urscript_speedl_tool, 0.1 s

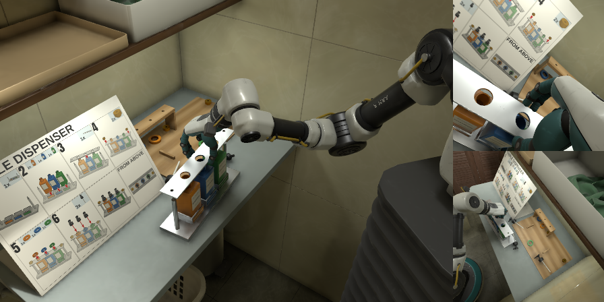R -67 646 771, 1 100 1, -88 0 48, 45, tips 15 16 124, 24 76 125, 7 77 125, -10 43 56, -22 42 50. Base. Camera 808, 0 63 77, 100 0 0

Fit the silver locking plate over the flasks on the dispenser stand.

speedl(in_tool([0.000, 0.000, 0.000, 0.00, 0.00, 0.00]), a=5)
rq_move(174)
set_thumb([0.000, 0.000, 0.000])
set_index([0.000, 0.000, 0.000])
set_middle([0.000, 0.000, 0.000])
set_ring([0.000, 0.000, 0.000])
set_little([0.000, 0.000, 0.000])
set_base([0.000, 0.000, 0.00])
